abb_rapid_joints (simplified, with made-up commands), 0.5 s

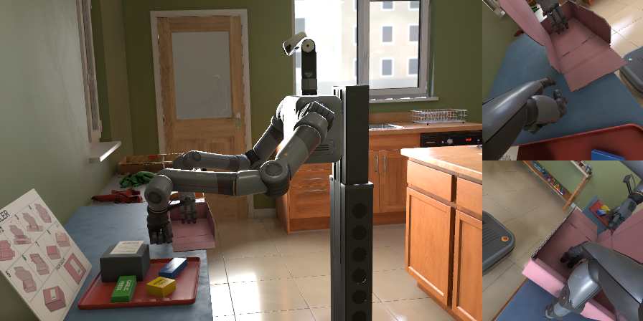R joints 26 28 -29 96 62 -87 -55, 526 -112 825, 1 -14 -99, -7 99 -14, 83, tips 17 -4 124, 28 96 125, 6 96 124, -17 97 121. L joints 35 42 -25 72 73 -81 -61, 606 310 832, -6 20 -98, -25 95 21, 0, tips 37 -81 87, 33 -140 99, 6 -41 65, -13 -37 59. Torso joints 679. Base. Camera 486 1763 1351, -9 -98 -16, -99 10 -4
T_ROB_R: MoveAbsJ [26.1,27.8,-28.6,95.5,61.7,-86.8,-55.3], v10, fine, tool0;
T_ROB_R: g_MoveTo 83.3;
T_ROB_R: Set_thumb [16.8,-3.8,123.5];
T_ROB_R: Set_index [28.1,96.4,124.7];
T_ROB_R: Set_middle [5.6,95.6,123.8];
T_ROB_R: Set_ring [-17.1,97.3,121.1];
T_ROB_L: MoveAbsJ [35.2,42.2,-24.9,72.5,72.9,-81.3,-60.7], v10, fine, tool0;
T_ROB_L: g_MoveTo 0.0;
T_ROB_L: Set_thumb [36.8,-81.4,87.3];
T_ROB_L: Set_index [33.0,-139.9,99.3];
T_ROB_L: Set_middle [5.6,-40.7,65.0];
T_ROB_L: Set_ring [-13.0,-37.1,59.4];
Set_torso [678.9];
Set_base [0.0,0.0,0.0];

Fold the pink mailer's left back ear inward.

T_ROB_R: MoveAbsJ [26.1,27.5,-29.2,94.1,61.1,-86.0,-55.7], v20, fine, tool0;
T_ROB_R: g_MoveTo 84.7;
T_ROB_R: Set_thumb [17.1,-3.2,123.5];
T_ROB_R: Set_index [28.1,96.8,124.6];
T_ROB_R: Set_middle [5.6,98.7,124.7];
T_ROB_R: Set_ring [-17.5,97.5,121.1];
T_ROB_L: MoveAbsJ [37.5,41.6,-25.4,69.6,73.2,-82.1,-62.2], v30, fine, tool0;
T_ROB_L: Set_thumb [36.8,-81.3,87.2];
T_ROB_L: Set_index [33.0,-142.9,96.3];
T_ROB_L: Set_middle [5.6,-40.8,65.0];
T_ROB_L: Set_ring [-12.6,-36.6,59.9];
Set_base [-0.1,0.0,0.0];
